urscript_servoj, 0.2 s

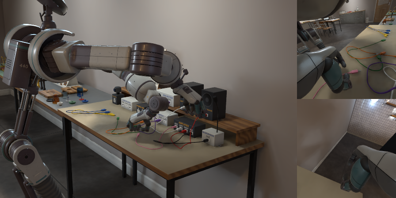R joints 127 77 -126 122 -129 94 -36, 579 -513 1037, 25 0 -97, -1 -100 0, 20, tips 24 30 133, 25 86 135, 9 54 93. L joints 95 -1 -113 79 -84 106 52, 551 -73 840, 23 30 -93, 78 -63 -1, 14, tips 24 -34 133, 26 -82 135, 9 -54 93. Torso joints 525. Base. Camera -589 -1731 1571, 57 78 -26, 81 -59 0
servoj([2.2233, 1.3354, -2.1980, 2.1338, -2.2493, 1.6397, -0.6297]) # right
rq_move(212) # right
set_thumb([0.024, 0.030, 0.133]) # right
set_index([0.025, 0.086, 0.135]) # right
set_middle([0.009, 0.054, 0.093]) # right
servoj([1.6526, -0.0229, -1.9800, 1.3785, -1.4710, 1.8479, 0.9042]) # left
rq_move(225) # left
set_thumb([0.024, -0.034, 0.133]) # left
set_index([0.026, -0.082, 0.135]) # left
set_middle([0.009, -0.054, 0.093]) # left
set_torso([0.525])
set_base([0.000, 0.000, 0.0000])

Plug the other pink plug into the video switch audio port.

set_middle([0.009, 0.054, 0.092]) # right
servoj([1.6403, -0.0222, -1.9852, 1.3640, -1.4750, 1.8398, 0.8953]) # left
rq_move(226) # left
set_thumb([0.025, -0.033, 0.133]) # left
set_index([0.025, -0.082, 0.135]) # left
set_middle([0.009, -0.055, 0.093]) # left
